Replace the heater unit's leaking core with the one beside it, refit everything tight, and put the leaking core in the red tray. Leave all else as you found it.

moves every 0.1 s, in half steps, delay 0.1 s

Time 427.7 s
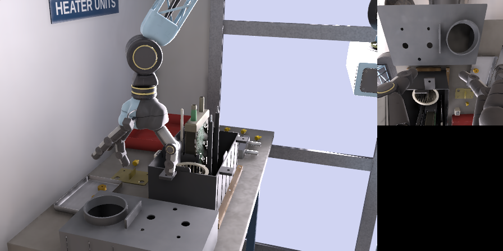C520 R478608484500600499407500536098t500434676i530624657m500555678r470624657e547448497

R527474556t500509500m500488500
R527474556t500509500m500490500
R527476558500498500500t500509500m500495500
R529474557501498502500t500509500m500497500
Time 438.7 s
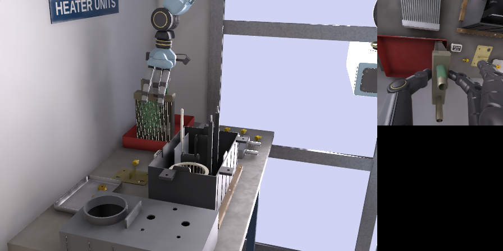C520 R479603619493600498475496403034t500470676i530595676m500527678r470595676e558451589

Rt500500499m500500499
R500500500t500499499m500500499
Rt500496500i500502499m500504500r500502499
R500496500t500490500i500515491m500510500r500515492
R500486500t500487500i500519489m500512500r500520489
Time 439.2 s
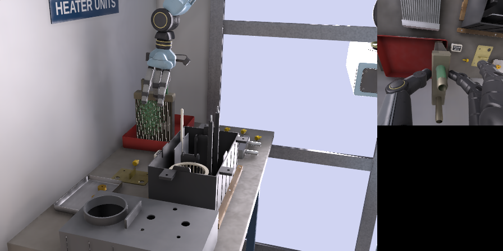C520 R479603619493600498475496403038t500468675i530595676m500529678r470595676e558452589

R500470500t500487500i500519488m500512500r500519488
R500446500t500488500i500516489m500511500r500515489
R500426500500502500500t500489500i500511492m500511500r500510492e520456479
R500404500499510498500t500488500i500507494m500511500r500507494
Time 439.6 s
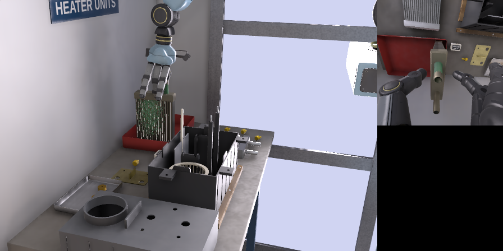C520 R479598619492600498475496403065t500454675i530617663m500543678r470617663e560448589

R499394498499520498500t500488500m500512500
R496392501500538500500t500488500m500512500
R492398501500558500500t500488500m500512500r500501499
R489420500503576503500t500488500m500511500
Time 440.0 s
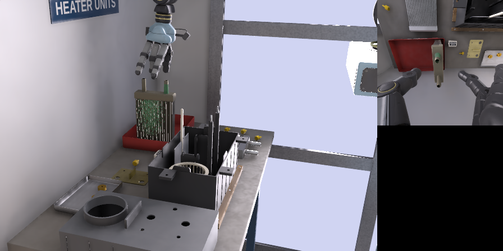C520 R478577619492600499461496408093t500441676i530624657m500557678r470624657e566437582

R487444501509584505500t500487500m500511500
R491464499514576509500m500509500
R493472498520560513500t500495500m500505500
R496476495525552514500
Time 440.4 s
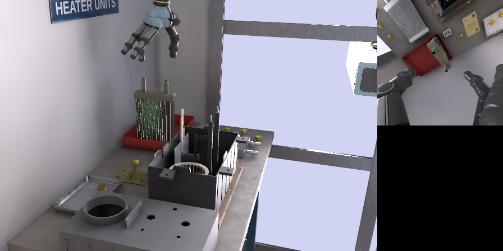C520 R476565620490599508419497441120t500427676i530624657m500570678r470624657e565429568

R496480495529546512500
R491484495532542509500e478496407
R491486495533538508500e477504414
R494486496535536508500e472514412
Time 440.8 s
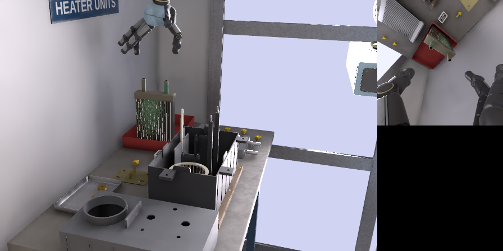C520 R475561620489595529404498471123t500426676i530624657m500572678r470624657e562426550

R493494494538536504500e459530407
R491502493539536502500e449546408
R487508494540536499500e443558417
R490532497540536497500e434578436
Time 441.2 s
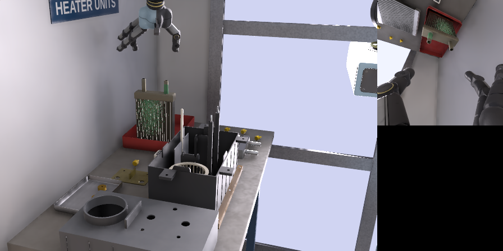C520 R474559620496585553400498497123t500426676i530624657m500572678r470624657e555431534

R490562496541534495500e422602456
R491592499536528494500e421616473
R491602499526518494500e432610482
R498594501514510497500
